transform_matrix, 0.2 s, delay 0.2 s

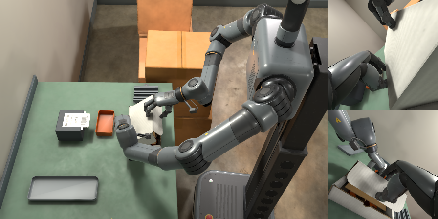R 474 17 145, 35 6 -93, 92 15 36, 45, tips 16 16 123, 26 78 125, 6 78 124, -13 41 62. L 604 61 60, 16 -19 -97, -30 93 -23, 28, tips 16 -24 124, 25 -69 125, 6 -69 125, -15 -69 121. Base. Camera 346 978 1332, 6 -64 -77, -99 -13 3
right matrix: -0.159 0.922 0.352 0.474 0.987 0.147 0.063 0.017 0.006 0.358 -0.934 0.145; gripper: 0.045; thumb: 0.016 0.016 0.123; index: 0.026 0.078 0.125; middle: 0.006 0.078 0.124; ring: -0.013 0.041 0.062
left matrix: -0.941 -0.299 0.158 0.604 -0.327 0.925 -0.192 0.061 -0.089 -0.232 -0.969 0.060; gripper: 0.028; thumb: 0.016 -0.024 0.124; index: 0.025 -0.069 0.125; middle: 0.006 -0.069 0.125; ring: -0.015 -0.069 0.121
base: 0.000 0.000 0.000

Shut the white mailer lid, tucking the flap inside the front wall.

right matrix: -0.161 0.829 0.536 0.478 0.987 0.132 0.094 0.018 0.007 0.544 -0.839 0.133; gripper: 0.026; thumb: 0.017 0.024 0.123; index: 0.026 0.074 0.125; middle: 0.006 0.074 0.124
left matrix: -0.941 -0.300 0.157 0.605 -0.327 0.925 -0.192 0.061 -0.088 -0.232 -0.969 0.060; ring: -0.014 -0.069 0.121
